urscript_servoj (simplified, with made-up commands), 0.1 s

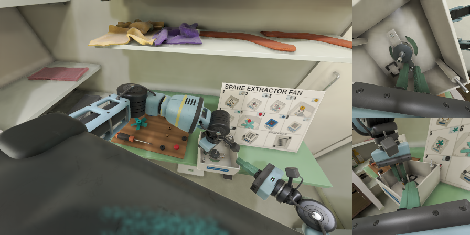R joints 3 24 -6 123 -102 53 -53, 388 -125 950, 47 84 -25, 87 -49 0, 0. L joints 89 13 -96 95 -105 82 146, 410 3 898, 0 0 -100, -89 46 0, 14. Torso joints 495. Base. Camera 115 33 1418, 61 27 -74, 41 -91 0
right: servoj([0.0597, 0.4252, -0.1085, 2.1473, -1.7776, 0.9235, -0.9211])
right: rq_move(255)
left: servoj([1.5521, 0.2337, -1.6710, 1.6539, -1.8287, 1.4378, 2.5467])
left: rq_move(223)
set_torso([0.495])
set_base([0.000, 0.000, 0.0000])

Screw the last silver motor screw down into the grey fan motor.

right: servoj([0.0608, 0.4269, -0.1088, 2.1459, -1.7826, 0.9257, -0.9168])
left: servoj([1.5514, 0.2334, -1.6716, 1.6534, -1.8300, 1.4369, 2.5479])
left: rq_move(255)
